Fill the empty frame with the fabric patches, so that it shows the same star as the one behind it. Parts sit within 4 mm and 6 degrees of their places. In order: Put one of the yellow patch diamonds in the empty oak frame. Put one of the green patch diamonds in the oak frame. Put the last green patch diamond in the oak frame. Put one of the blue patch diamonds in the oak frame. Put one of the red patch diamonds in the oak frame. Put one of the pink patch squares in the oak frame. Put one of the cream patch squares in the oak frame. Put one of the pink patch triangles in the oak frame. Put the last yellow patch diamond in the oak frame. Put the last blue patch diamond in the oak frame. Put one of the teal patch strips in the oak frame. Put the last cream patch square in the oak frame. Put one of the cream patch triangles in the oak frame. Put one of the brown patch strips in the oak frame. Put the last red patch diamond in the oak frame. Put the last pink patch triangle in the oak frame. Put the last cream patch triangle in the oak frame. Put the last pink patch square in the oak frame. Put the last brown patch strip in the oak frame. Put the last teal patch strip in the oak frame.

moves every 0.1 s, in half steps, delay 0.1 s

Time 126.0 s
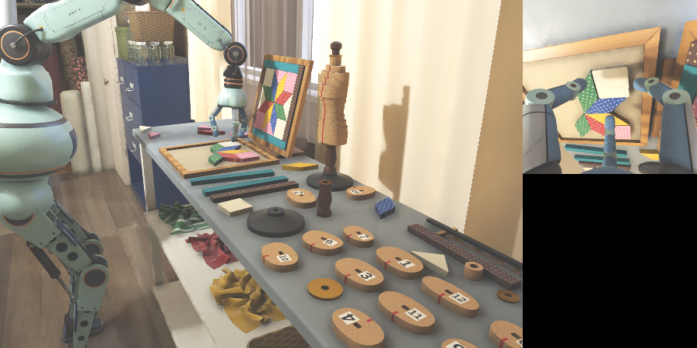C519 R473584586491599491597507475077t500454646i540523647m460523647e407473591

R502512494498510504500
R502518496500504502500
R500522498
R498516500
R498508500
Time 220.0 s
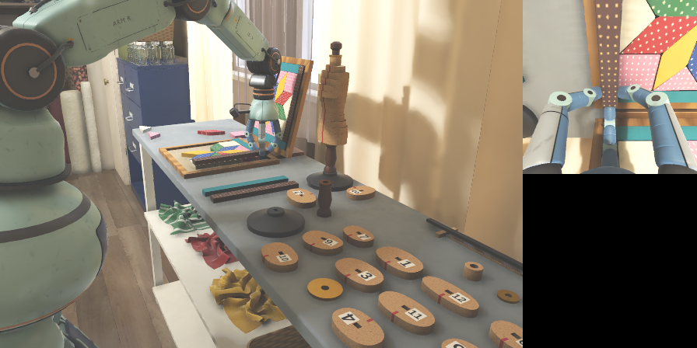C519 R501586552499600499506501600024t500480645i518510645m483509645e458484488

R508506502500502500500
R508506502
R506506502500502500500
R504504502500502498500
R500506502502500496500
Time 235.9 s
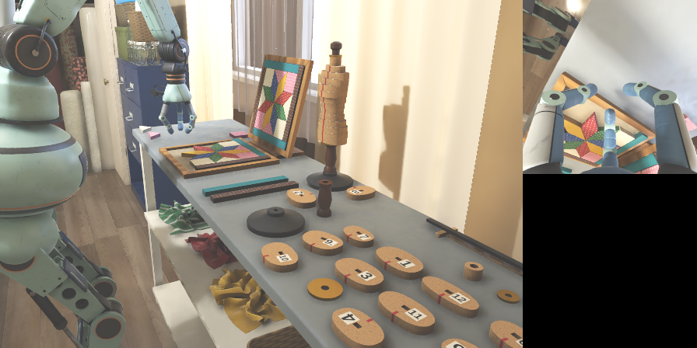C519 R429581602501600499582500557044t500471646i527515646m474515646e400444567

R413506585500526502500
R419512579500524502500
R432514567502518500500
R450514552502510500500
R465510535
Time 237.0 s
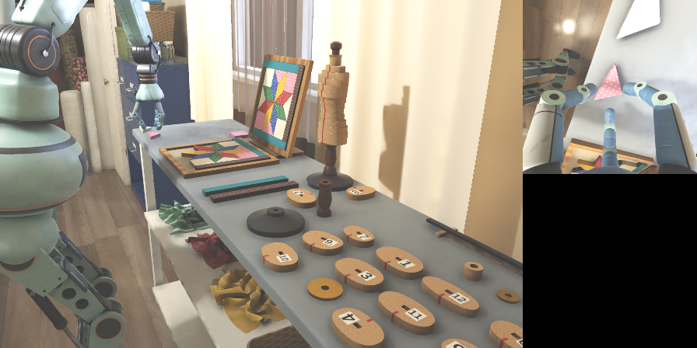C519 R401585630501600500593499536045t500470646i527515647m474515647e387450583

R500508502
R502516504
R502524504
R500530502500498500500t500504500i496498499m503498499
R500524502t500502500m504498499
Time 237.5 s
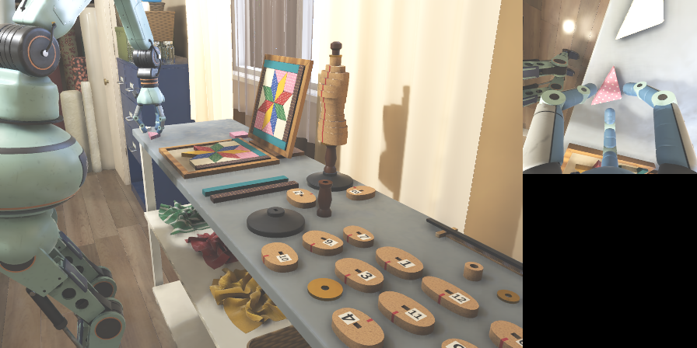C519 R401589631501600500593499536045t500470646i527515647m474515647e388453585

R500516500t500503500i497498500m503498500
Ri497498499m503498499
R500502500t500499500i501500500m499500500
Rt500501500i500500501m499500500
Ri499499500m501499500
Rt500503499i497499499m503499499
Rt500501500i498499500m501500500
Rt500502499i497499499m502499499
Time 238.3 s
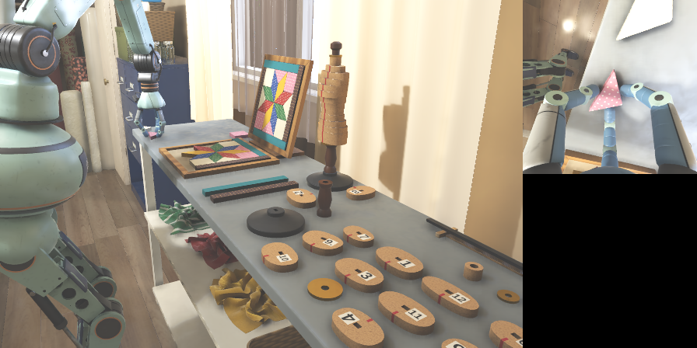C519 R401592631501600500593499537034t500474646i522512646m479512646e388455587

Rt500503501i499499501m501499501
Rt500501500i498499500m502499500
R500492500
R500478500t500502499i497498499m503498499
R500468500
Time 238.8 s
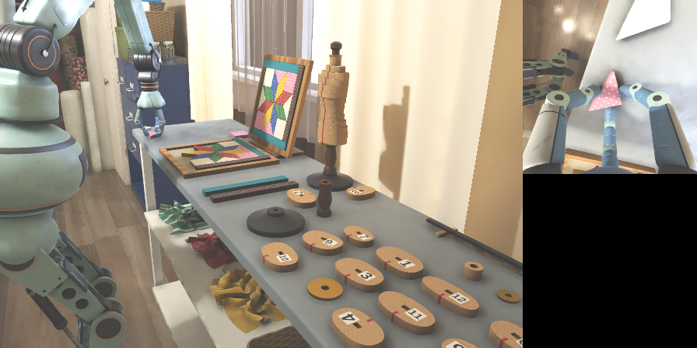C519 R401591631501600500593499537033t500475646i521512647m479512646e388455587

R500468500
R500478500
hold
hold
hold
R506496490
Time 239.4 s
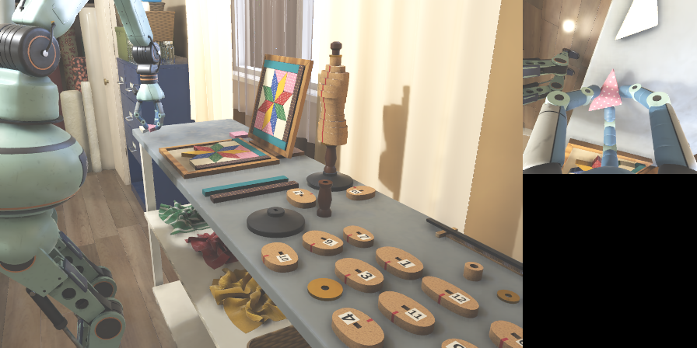C519 R401585631501600500593499537032t500475646i520512647m480512646e387451584

R515492475
R530488451
R543486430500498500500
R553488414
R560490402500496500500
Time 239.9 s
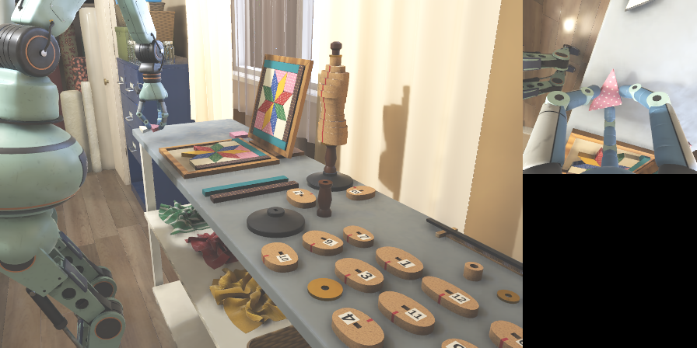C519 R407583621501600500593499538032t500475646i520512647m480512646e390446577

R562494398500496500500
R562498398498496500500
R562500400498496500500
R562500400500496500500
R562502400500496500500
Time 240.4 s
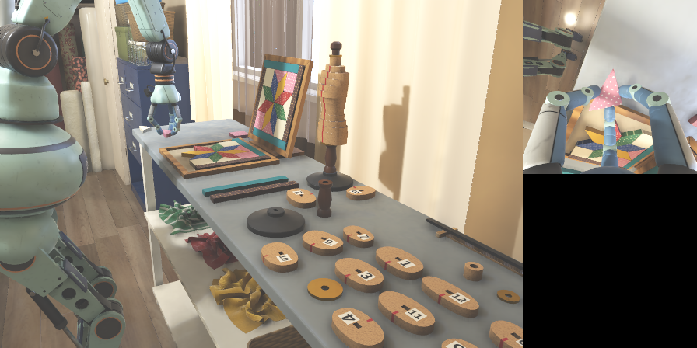C519 R424581593500600500591500541032t500475646i520512647m480512646e399441562

R562504400498494498500
R561510404
R555514412498496500500
R545516426
R536516443
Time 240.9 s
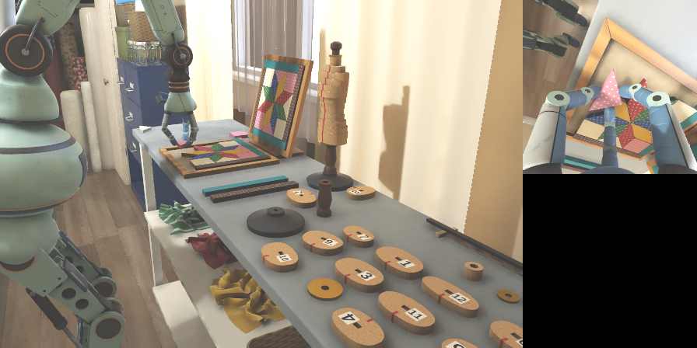C519 R440583566500600500589500545032t500475646i520512647m480512646e409441549

R525512463500500498500
R513508480
R506504490
hold
hold
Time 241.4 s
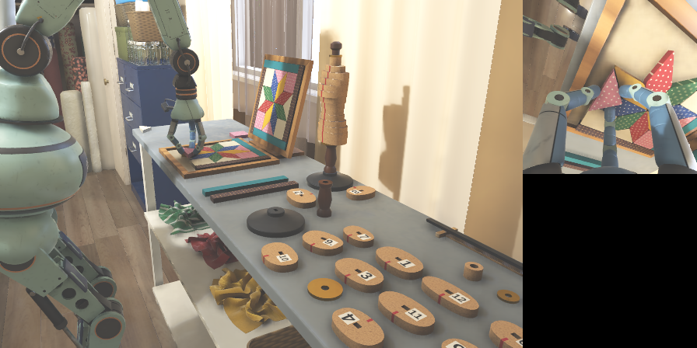C519 R446586556501600500589499545032t500475646i520512647m480512646e414443545

hold
R500502500
R498506502498498500500
R498508502
R500506500
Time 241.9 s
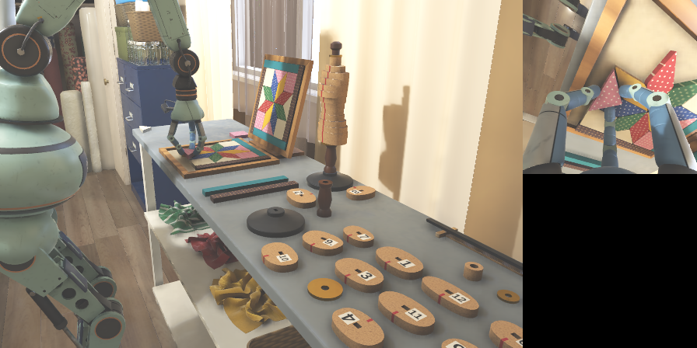C519 R446587556501600499589500546032t500475646i520512647m480512646e414444545

R502504500
hold
hold
R502500502m502499499
Rt500501500i499500500m501500500
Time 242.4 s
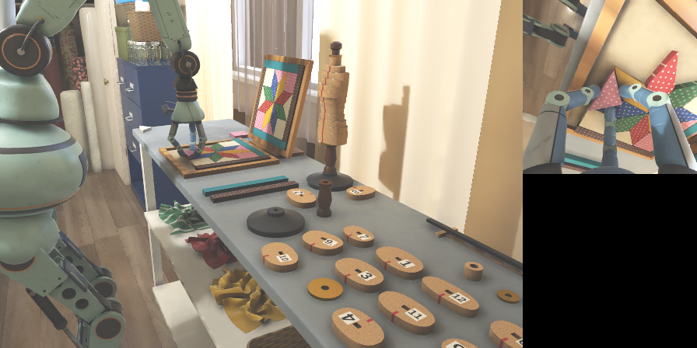C519 R446587557501600499589500546032t500475646i520512647m480512646e415445546

Rt500499500i501501500m499501500
Rt500497500i503502500m497502500
Rt500495500i504502500m496502500
Ri504502500m496502500
Ri503502500
Ri502501500m498501500
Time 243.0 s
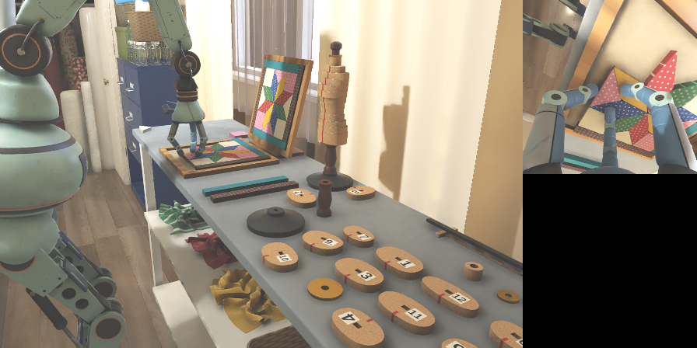C519 R447588557501600499589500546040t500471646i524514647m476514646e415445546

hold
hold
R496488504
R491478514
R473474541
R458476568
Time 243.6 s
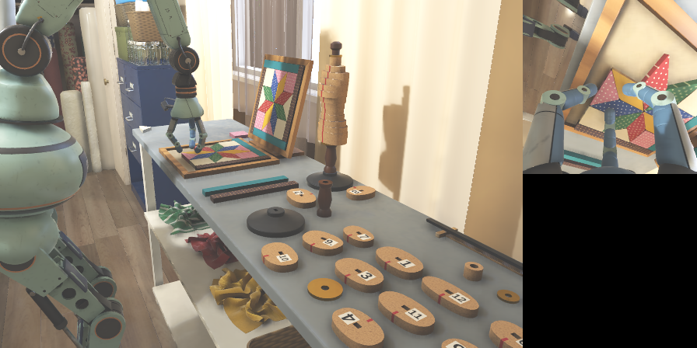C519 R445584559501600499589500546044t500470646i525515647m474515646e413443546

R445484588500502500500
R440490600
R436496604
R436500604502502500500
R436500604
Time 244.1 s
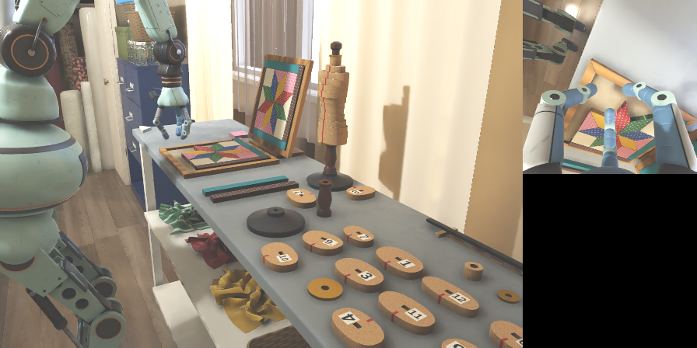C519 R429581585501600499589499545044t500470646i526515647m474515646e402440557

R434500604500502502500
R436500604500502502500
R438502604502502502500
R436500606
R436500604502502500500
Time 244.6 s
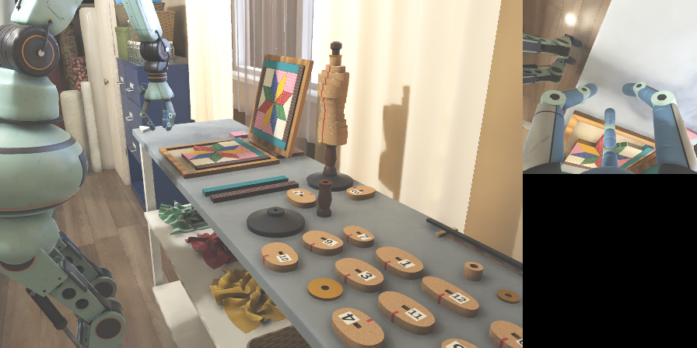C519 R412581614501600499590500543044t500470646i526515647m474515646e393444572

R436502602
R436504602500502502500
R438508598500502502500
R443510592502502500500
R453512576
